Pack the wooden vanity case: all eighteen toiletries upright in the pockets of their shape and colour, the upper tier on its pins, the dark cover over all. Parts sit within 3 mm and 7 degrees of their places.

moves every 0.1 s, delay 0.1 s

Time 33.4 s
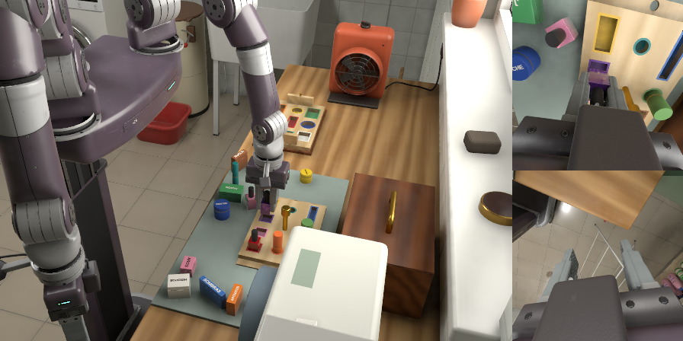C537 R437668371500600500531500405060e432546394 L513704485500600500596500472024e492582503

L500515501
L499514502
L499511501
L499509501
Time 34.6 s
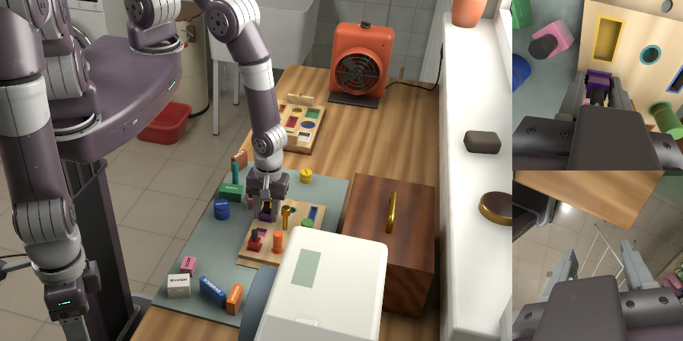C537 R437668371500600500531500405060e432546394 L513712485500600500596500472034e493590502

L497470502
L494463503
L480468505
L465478508
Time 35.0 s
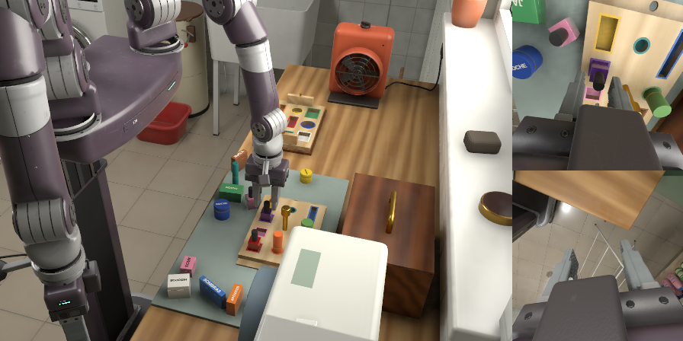C537 R437668371500600500531500405060e432546394 L512700486500600500596499472034e491579504

L457490510
L454500511500500501520
L458509511
L464515510
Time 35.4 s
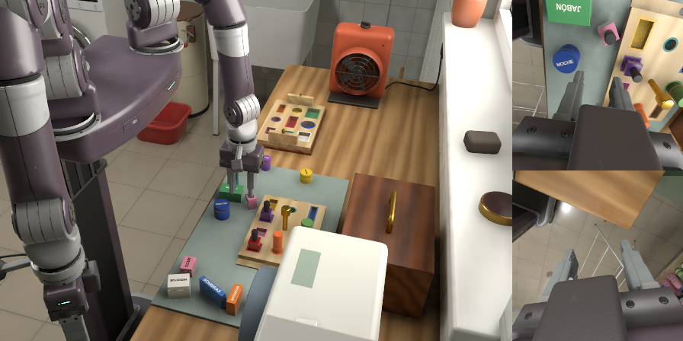C537 R436668371500600500531500405060e432546394 L495695489500600500596499472051e482571504

Re500500499 L476518507e489515495
Re500499499 L488517503e492517499
L496510501e496511501
L499502501e499503500
